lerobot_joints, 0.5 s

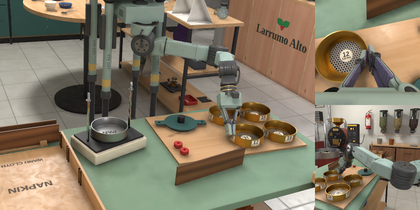R joints -56 87 79 90 103 64 -17, 913 61 46, 58 -19 -79, -32 -95 0, 4. Torso joints 618. Base. Camera 2047 -870 805, -80 43 -42, 44 90 8
{"j1.pos": -55.9, "j2.pos": 87.3, "j3.pos": 79.5, "j4.pos": 90.4, "j5.pos": 103.2, "j6.pos": 64.1, "j7.pos": -16.9, "grip.pos": 3, "t1.pos": 617.9, "forward.pos": 0.0, "left.pos": 0.0, "turn_left.pos": 0.0}

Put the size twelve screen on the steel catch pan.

{"j1.pos": -55.4, "j2.pos": 89.9, "j3.pos": 77.4, "j4.pos": 90.4, "j5.pos": 101.2, "j6.pos": 66.2, "j7.pos": -17.4, "grip.pos": 0, "t1.pos": 618.0, "forward.pos": 0.0, "left.pos": 0.0, "turn_left.pos": 0.0}
